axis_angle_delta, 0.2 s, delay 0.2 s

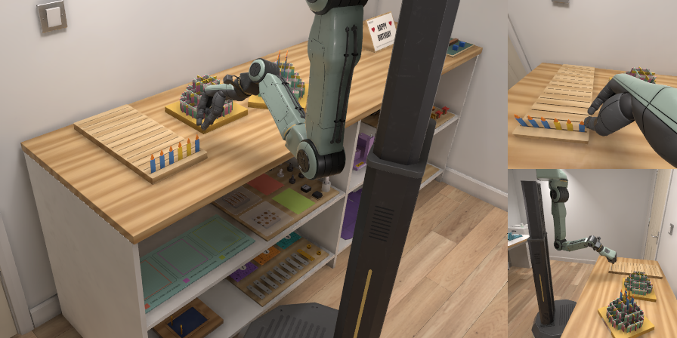R 480 -175 120, 30 40 -87, 81 -58 1, 0, tips 20 43 148, 22 70 150, 7 52 90, -13 49 80. Base. Camera -168 1098 914, 29 -78 -56, -93 -37 4

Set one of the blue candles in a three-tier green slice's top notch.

position: 0.0 0.0 -0.6; rotation: 0.15 0.96 0.22 0.2; gripper: 0.0; thumb: 0.0 0.0 0.0; index: 0.0 0.0 0.0; middle: 0.0 0.0 0.0; ring: 0.0 0.0 0.0
base: 0.0 0.0 0.0
